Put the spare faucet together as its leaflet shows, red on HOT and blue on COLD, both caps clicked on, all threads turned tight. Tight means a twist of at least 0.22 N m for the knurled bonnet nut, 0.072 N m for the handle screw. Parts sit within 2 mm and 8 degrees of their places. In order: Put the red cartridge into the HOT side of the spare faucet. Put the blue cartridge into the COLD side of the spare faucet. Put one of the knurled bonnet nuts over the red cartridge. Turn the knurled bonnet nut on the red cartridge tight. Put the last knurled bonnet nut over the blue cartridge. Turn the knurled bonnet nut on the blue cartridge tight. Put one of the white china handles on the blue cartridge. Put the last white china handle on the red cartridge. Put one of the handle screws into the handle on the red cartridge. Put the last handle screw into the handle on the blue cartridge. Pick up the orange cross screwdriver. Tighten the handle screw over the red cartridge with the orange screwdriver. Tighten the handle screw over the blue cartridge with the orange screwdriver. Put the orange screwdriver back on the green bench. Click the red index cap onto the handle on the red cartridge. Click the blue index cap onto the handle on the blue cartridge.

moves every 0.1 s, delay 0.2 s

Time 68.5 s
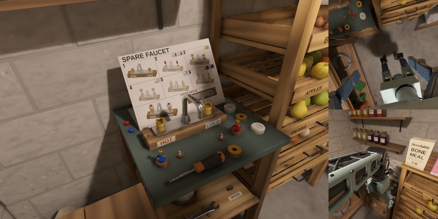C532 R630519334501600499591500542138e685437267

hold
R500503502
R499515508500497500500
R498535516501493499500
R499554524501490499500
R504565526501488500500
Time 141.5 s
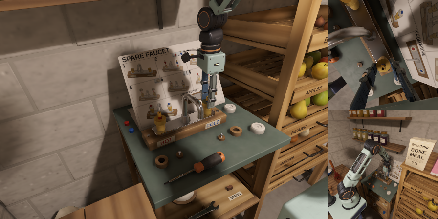C532 R535591408500600500486500599042e569462352

R500501499499557500500
R500501499499556501500
R500501499499557501500
R500501499499556501500
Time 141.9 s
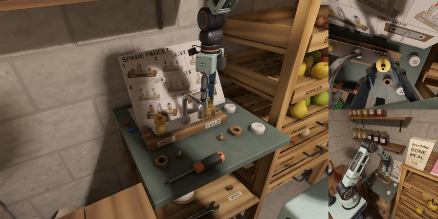C532 R535591408500600501567499574042e562461349

R500501499499556501500
R500501499499556501500
R500501499499557501500
R500501499500557501500
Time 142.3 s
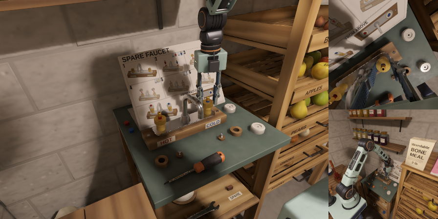C532 R536591408500600500600500498042e554461346

R500501499500557501500
R500501499500558501500
R500501499500557501500
R500501499500557501500
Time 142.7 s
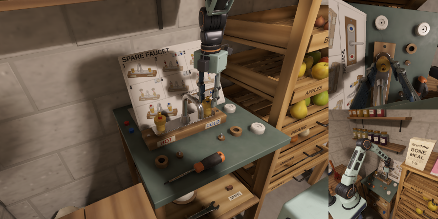C532 R536591408500600500563500422042e547462343

R500501499500557500500
R500501499499553500510
R500501499499533500500
hold
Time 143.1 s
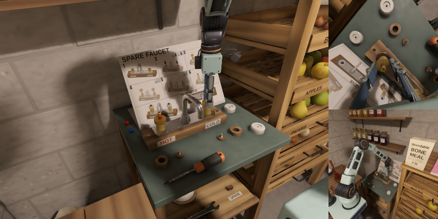C532 R536591408500600500482500402042e539464340

R500500501501501500500
R500500500501496500500
R499500500500475500500
R500500500500453499500
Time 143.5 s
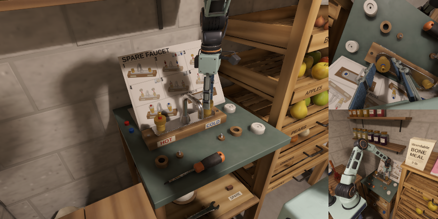C532 R536591408500600500464500407052e536465340

R501499501500443499500
R500500500500442500500
R500500501500442500500
R500500500500441500500
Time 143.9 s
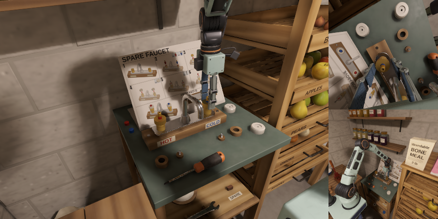C532 R536591408500600500532500405052e542463341

R500500500500443500500
R500500500500442500500
R500499500501442500500
R500499500501441499500
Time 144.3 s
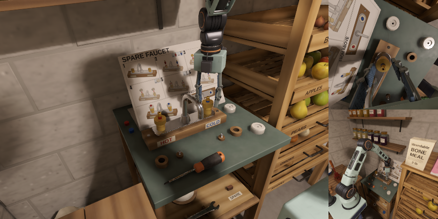C532 R536591408500600500594500465052e550461345

R500500500500442499500
R500501500500442499500
R501501500500442500500
R500500500500442500500
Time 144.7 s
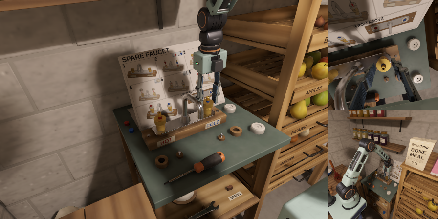C532 R535591408500600500586500551052e557461347

R500500500500442499500
R500500500500441499500
R500500500500442500500
R500500500500443500500
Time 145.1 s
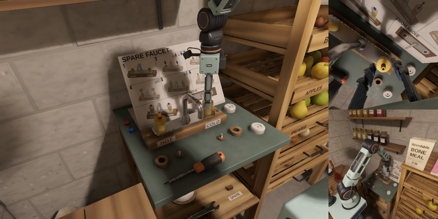C532 R535591408500600500514500599052e565461350

R500500500500441499500
R500500500500441499500
R500500500500442500500
R500500500500445500484
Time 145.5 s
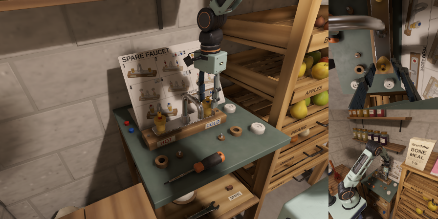C532 R535591408500600500433500574052e573463354

R501501499500466500500
hold
hold
hold
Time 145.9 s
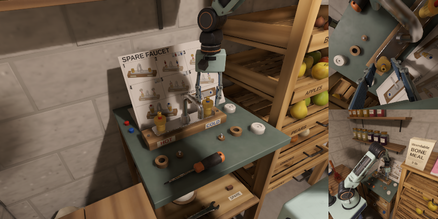C532 R536591408500600500402500519052e580465356

R499500500500500500500
hold
hold
hold
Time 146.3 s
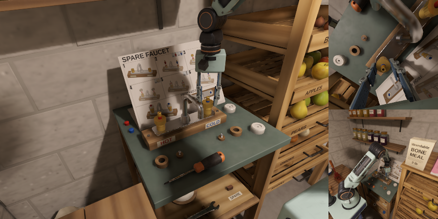C532 R535591408500600500402500519042e580465356

R500500500500500500493
R500500500500500500504
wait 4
R500500500500525500500
R500500500500549500500
R500500500500558500500
R501500500500558501500
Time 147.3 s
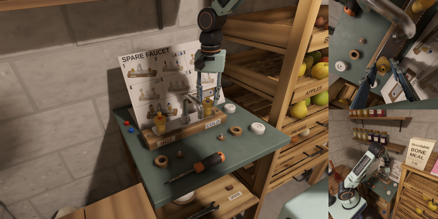C532 R535591408500600500410500544042e579465356

R501500500500559501500
R501500500500558500500
R501500500500558500500
R501500499500558500500
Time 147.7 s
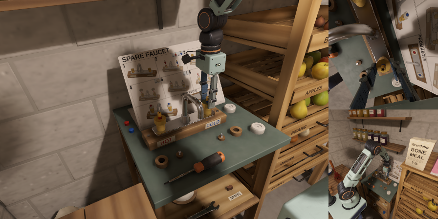C532 R535591408500600500477500597042e571462353

R501500499500558500500
R501500499499558500500
R501500499499557501500
R501500499499558501500
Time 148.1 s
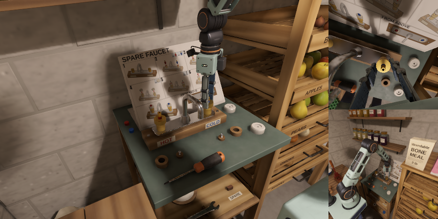C532 R535591408500600501562500579042e563461349

R500500499499558501500
R500500498499558500500
R500500498499557500500
R500500498499559501500
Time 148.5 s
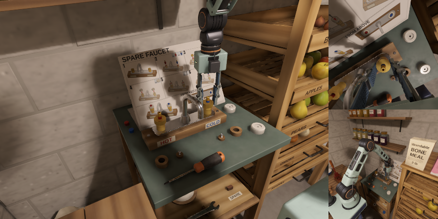C532 R536591408500600500600500503042e555461347

R500500498500558501500
R499500498500559501500
R499500499500558501500
R499500499500559501500
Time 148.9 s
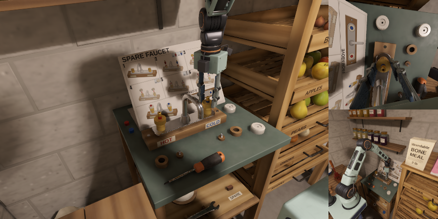C532 R536591408500600500565500424042e547462344

R499500499500559501500
R499500499500554500510
R499500499500534500500
R499500499500511500500
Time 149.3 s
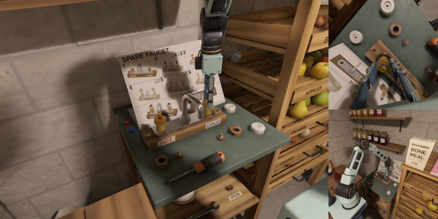C532 R536591408500600500482500402042e539464341

hold
R500501500500495500500
R500501500500475500500
R501500500500453500500
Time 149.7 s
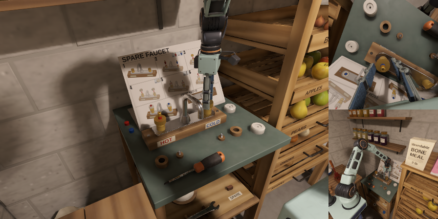C532 R535591408500600500464500407052e536465339

R501499501500444499500
R500500501500441499500
R499500500500442500500
R500499500500442500500
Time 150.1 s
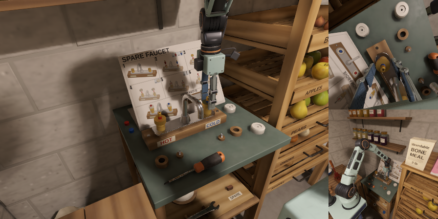C532 R536591408500600500532500405052e542463342

R501500500500442500500
R500500500500441500500
R500500500500441500500
R500500500501442499500
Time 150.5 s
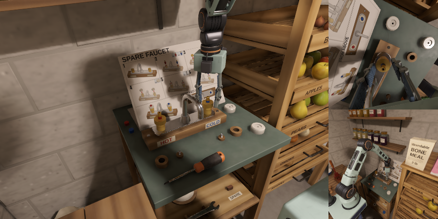C532 R536592408500600500594500465052e550462345

R500500500501441499500
R500500500500442500500
R501500500499443500500
R501500500500443499500
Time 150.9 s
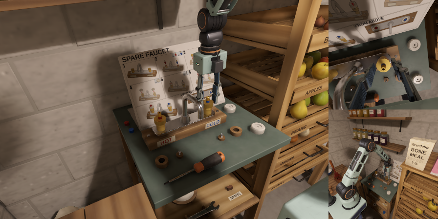C532 R535591408500600501586500552052e558461348

R500500500500442499500
R499500499500442500500
R500500500500442500500
R501500500500443500500
